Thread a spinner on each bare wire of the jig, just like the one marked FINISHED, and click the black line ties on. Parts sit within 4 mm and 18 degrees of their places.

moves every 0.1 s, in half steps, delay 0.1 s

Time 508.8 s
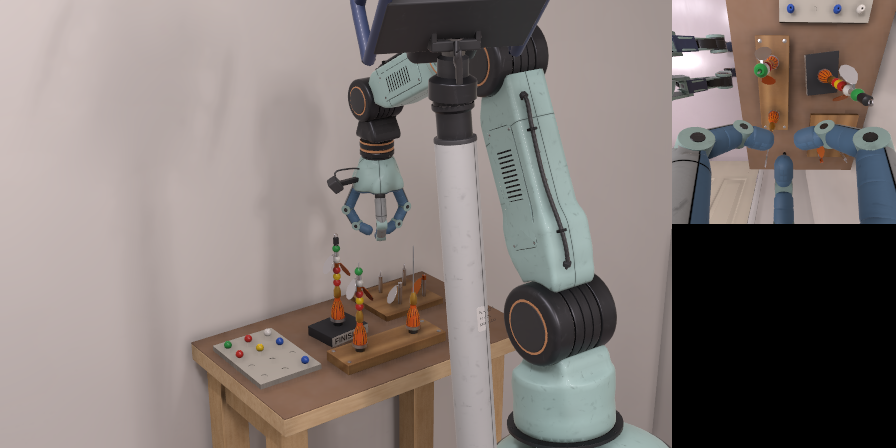C522 R507686693502600499491501600022t500481632i517509632m484509632e552590626

R406528481500488502500
R408534481500484502500
R408540481500480502500
R410544482500480502500
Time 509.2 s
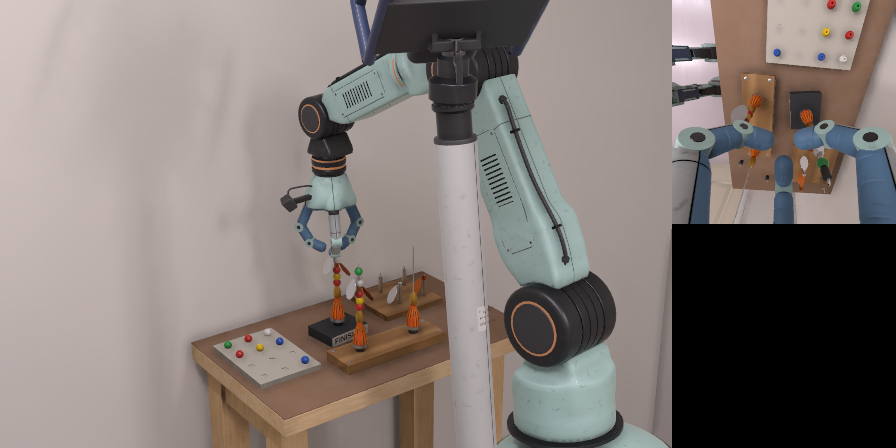C522 R486693688502600499480501598022t500481632i517509632m484509632e541596631

R414546482500480502500
R418550483500480502500
R418556483502478502500
R421560486502478502500
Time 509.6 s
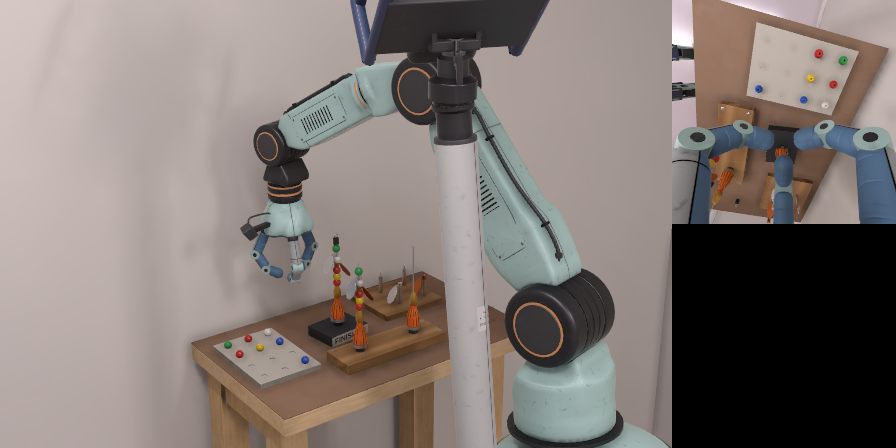C522 R468705684502600499465501594022t500481632i517509632m484509632e529604635

R426564485500480502500
R433570486500480502500
R441576489502480502500
R457572492502482502500
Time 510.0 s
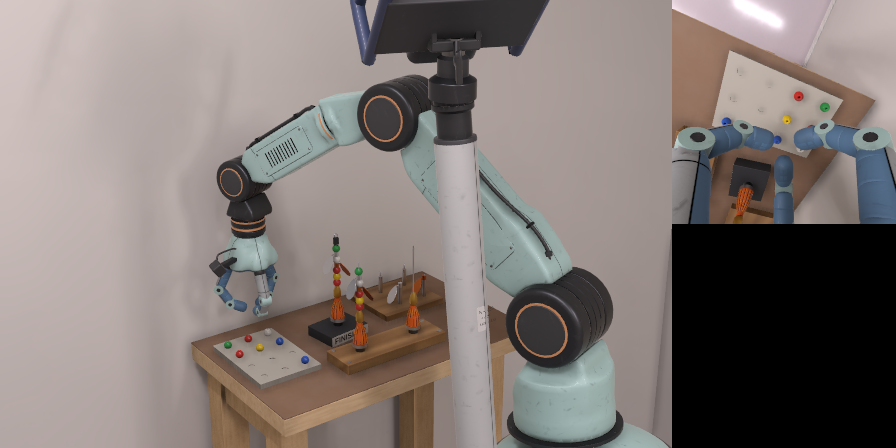C522 R453720681501600500451501587022t500481632i517509632m484509632e517615639

R471566493500484502500
R485550495500488500500
R492534499
R498516500500496502500
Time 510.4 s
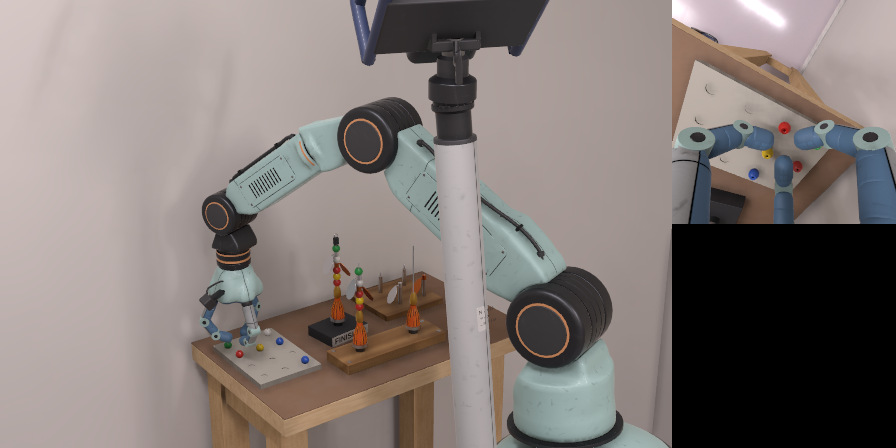C522 R449731680501600500443501582022t500481632i517509632m484509632e511622640

R500506500500498502500
hold
hold
R502514500
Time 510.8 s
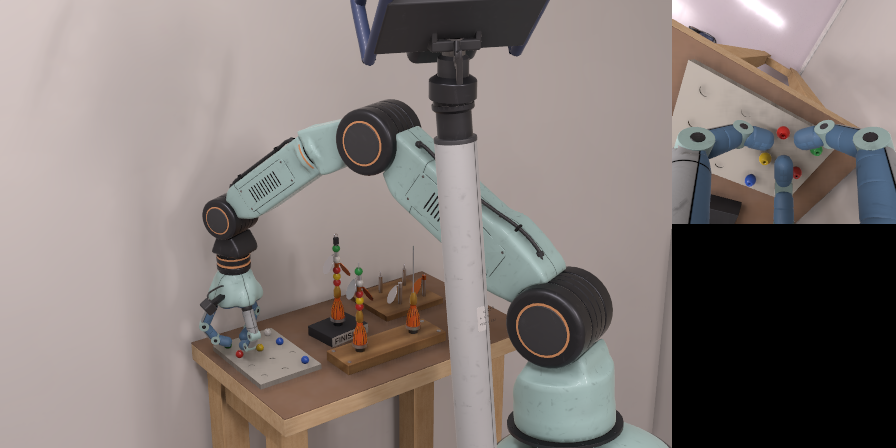C522 R449732680501600500443501582022t500481632i517509632m484509632e511623641

R502528500
R500532500
R500522500
R500510500
